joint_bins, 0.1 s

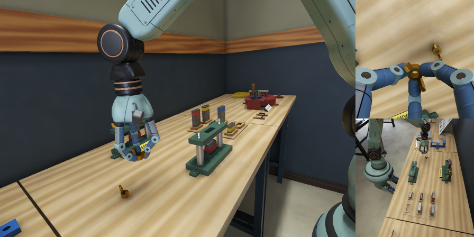R joints -22 12 104 -4 54 -5, 413 167 963, 0 1 -100, 87 48 1, 12, tips 0 -15 145, 13 8 145, -11 6 144. Torso joints 208. Base. Camera 81 411 1160, 60 -75 -28, -79 -61 -9

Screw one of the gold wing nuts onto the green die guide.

136 117 135 130 131 119 25 128 128 128 128 128 128 128 128 128 128 128 128 128
